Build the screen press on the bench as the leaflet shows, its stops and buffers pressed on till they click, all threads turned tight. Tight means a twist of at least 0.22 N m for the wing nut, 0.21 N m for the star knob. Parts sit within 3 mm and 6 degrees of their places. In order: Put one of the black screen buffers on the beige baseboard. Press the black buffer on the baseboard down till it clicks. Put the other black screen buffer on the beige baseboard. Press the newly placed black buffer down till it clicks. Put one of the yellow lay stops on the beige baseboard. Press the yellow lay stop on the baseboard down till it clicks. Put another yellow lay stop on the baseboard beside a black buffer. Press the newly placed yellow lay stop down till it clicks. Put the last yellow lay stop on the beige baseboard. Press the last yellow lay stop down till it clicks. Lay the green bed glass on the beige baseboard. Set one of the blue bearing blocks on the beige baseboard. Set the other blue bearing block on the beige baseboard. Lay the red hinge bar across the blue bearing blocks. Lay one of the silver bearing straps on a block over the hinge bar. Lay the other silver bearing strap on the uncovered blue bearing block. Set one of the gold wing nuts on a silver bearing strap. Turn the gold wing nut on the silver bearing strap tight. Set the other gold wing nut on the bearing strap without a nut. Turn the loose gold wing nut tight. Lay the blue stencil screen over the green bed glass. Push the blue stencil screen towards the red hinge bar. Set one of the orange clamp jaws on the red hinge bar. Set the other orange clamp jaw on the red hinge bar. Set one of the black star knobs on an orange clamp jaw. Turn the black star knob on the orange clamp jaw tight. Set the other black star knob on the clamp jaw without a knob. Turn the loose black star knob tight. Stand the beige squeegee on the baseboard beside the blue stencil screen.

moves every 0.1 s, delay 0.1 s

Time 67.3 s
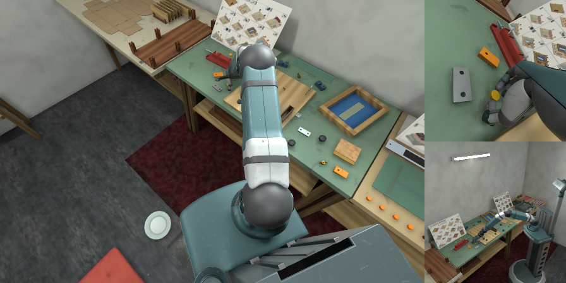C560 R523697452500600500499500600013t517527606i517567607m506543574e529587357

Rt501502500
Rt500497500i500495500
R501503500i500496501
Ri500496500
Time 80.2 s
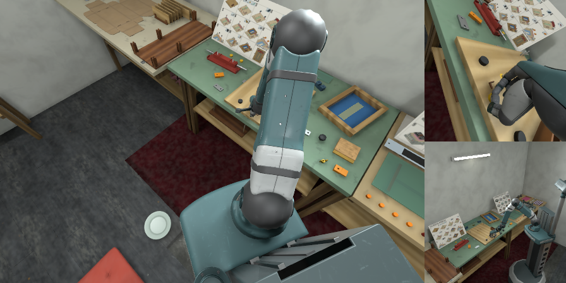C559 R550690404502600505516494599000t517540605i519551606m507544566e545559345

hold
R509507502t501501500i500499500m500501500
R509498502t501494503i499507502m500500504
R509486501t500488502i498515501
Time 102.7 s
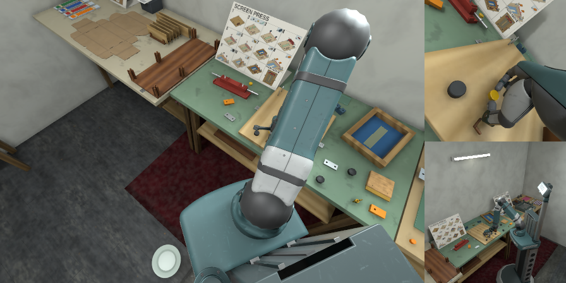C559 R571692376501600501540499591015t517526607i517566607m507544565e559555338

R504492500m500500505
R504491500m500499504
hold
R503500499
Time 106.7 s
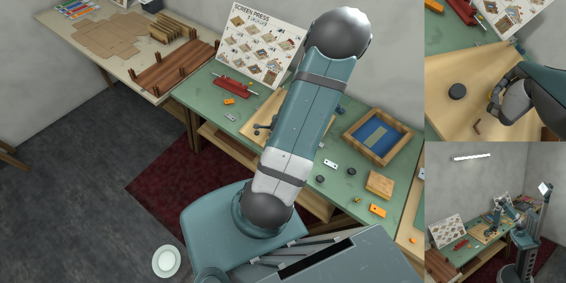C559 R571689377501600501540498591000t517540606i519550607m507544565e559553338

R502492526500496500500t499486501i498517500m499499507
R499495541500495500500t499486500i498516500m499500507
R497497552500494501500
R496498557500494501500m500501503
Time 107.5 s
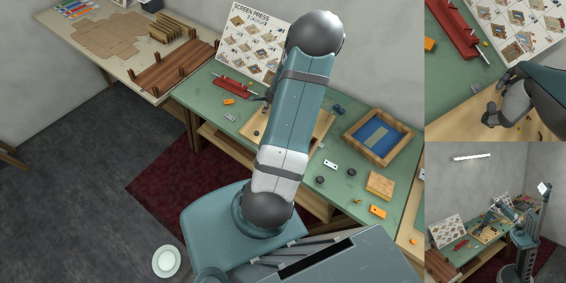C559 R565685412500600500527500596019t517524606i517570607m506544575e552558343

R496501557500496501500
R496501557501496500500
R495501556501496500500
R494501554501497500500
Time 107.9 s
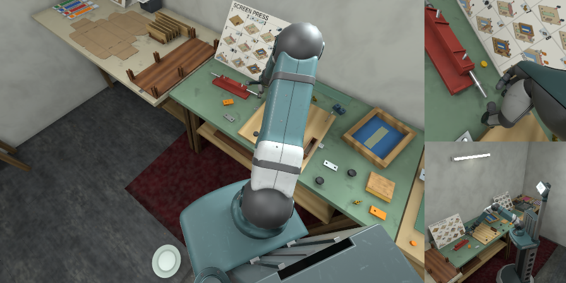C560 R561686434500600499521501598019t517523606i517570607m506544575e547568348

R493501551501497500500
R493502540501498500500
R494503527
R498504515501499500500
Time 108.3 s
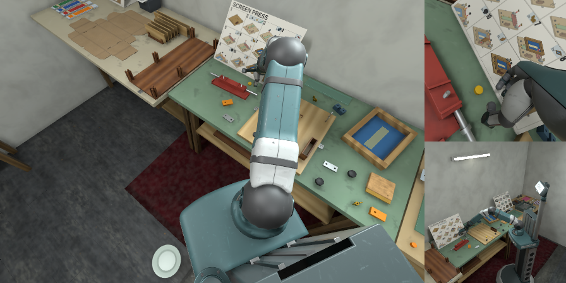C560 R557687451499600499518501598019t517523606i517570607m506544575e544580353

hold
R501502502
hold
hold
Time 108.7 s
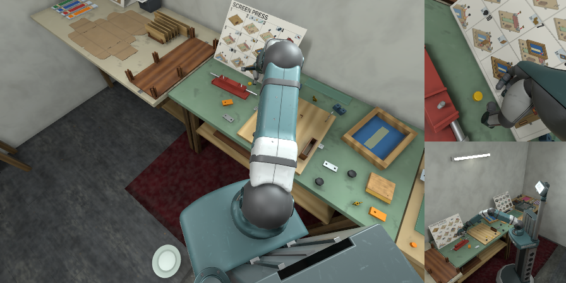C560 R557687454500600499517501599019t517523606i517570607m506544575e544584355

R498501500501500500500
R496501501501499500500
hold
hold
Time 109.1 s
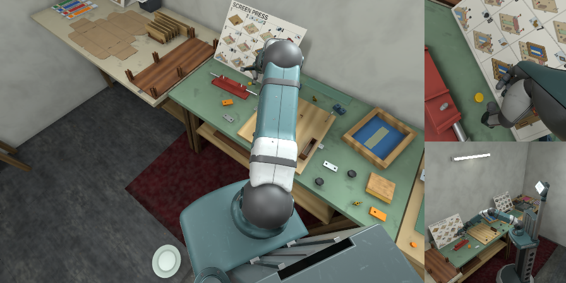C560 R555687454500600500516500599019t517523606i517570607m506544575e543583355

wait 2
R500501500
R498505500
R494512500500499500500
R492518501
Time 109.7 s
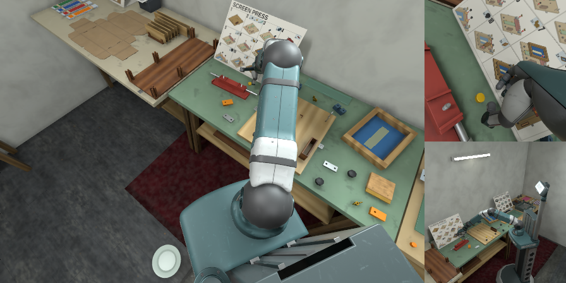C560 R555688454500600500516500599019t517523606i517570607m506544575e543583355

R493519501500499500500
R496518501
R499515501
R500512500
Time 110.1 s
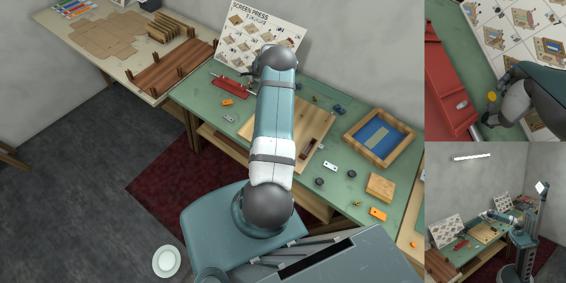C560 R552695454500600500515500599019t517523606i517570607m506544575e542588356

R500507500
hold
hold
Rt501505500i500496501
hold
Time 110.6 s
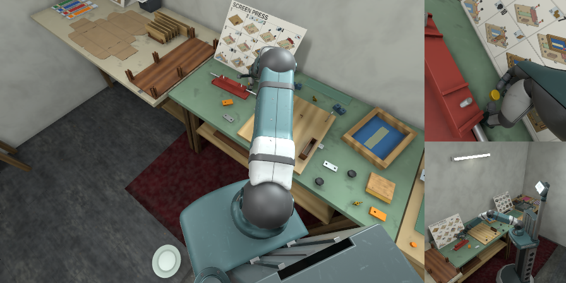C560 R552697454500600501515500599019t517523606i517570607m506544575e542590357

Ri500496501
Ri500495500
Rt500501500i501495500
Rt499497500i500495500
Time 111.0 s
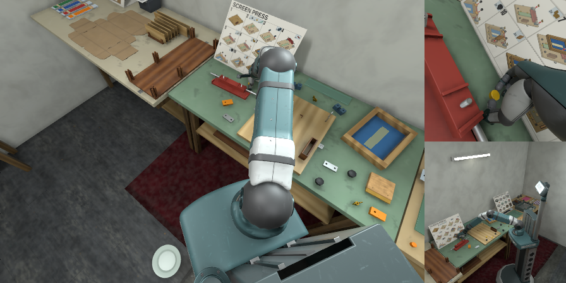C560 R552697454500600501515499599012t518528606i517566608m506544575e542590357

Ri500496500
Ri500496500
Ri500496500
Rt500499500i500496500
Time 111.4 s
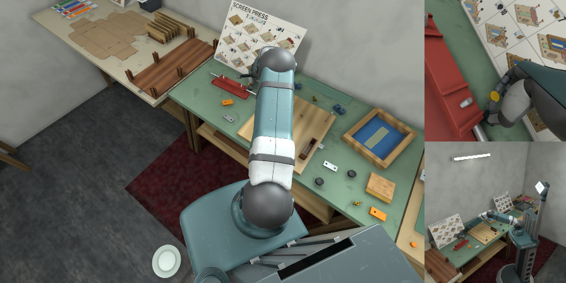C560 R552697454500600500515500599012t517526606i518561607m506544575e542590357

Ri500496500
Ri500498500
Rt500503500m500500499
Rt500505499i500499499m500500497
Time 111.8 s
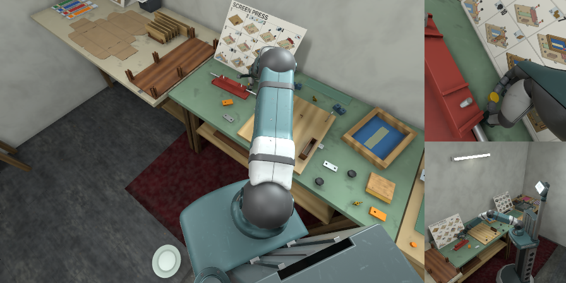C560 R552697454500600501515500599011t517525606i518558607m506544575e542590357

hold
Rt501504499i501497499m500500497
Rm500500497
Rt500502499m500500497
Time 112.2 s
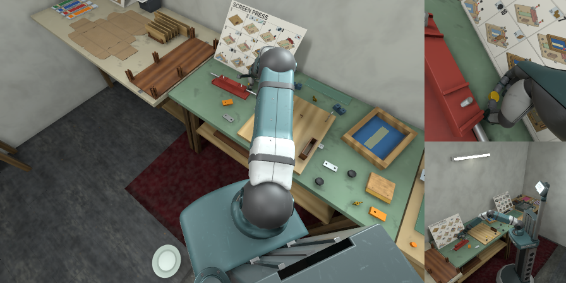C560 R552697454500600500515500599008t517528606i518559607m506544572e542590357

Rm500500497
R501497501
R501488501m500500497
R504480496
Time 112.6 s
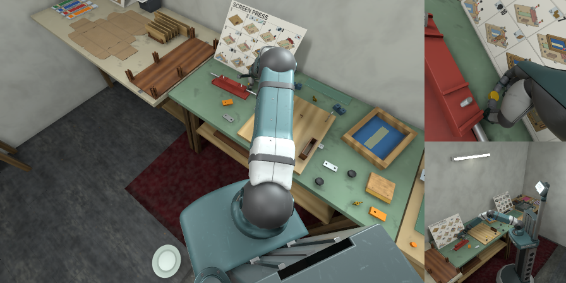C560 R552696454500600500515500599008t517529606i519559608m506544568e542589357

R510479485500502500500
R518483473500503500500t500501499i500495498m500501498
R524487462500505500500
R528490456500506500500
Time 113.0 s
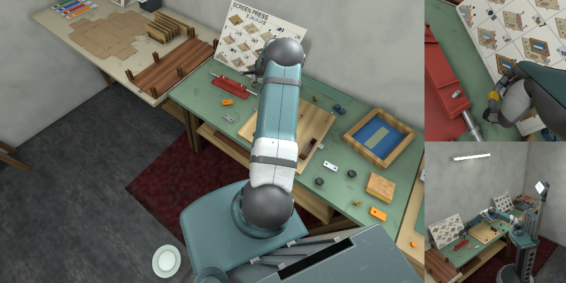C560 R556688448500600501517499598008t517529606i519559608m506544565e544579353

R529493453499507500500
R530496453499507500500
R531498453499507500500
R531499453500508500500
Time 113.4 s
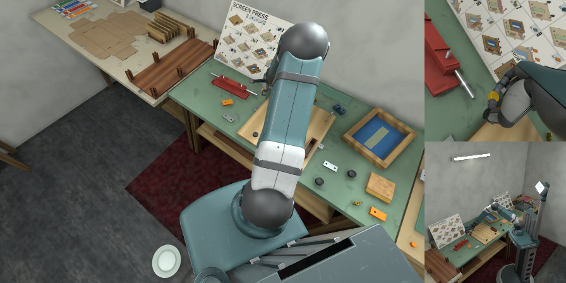C560 R567684429500600501526499596008t517529606i518559608m506545564e549566344

R531500453500509500500
R530503454499509500500
R529505455499508500500
R526508462499507500500
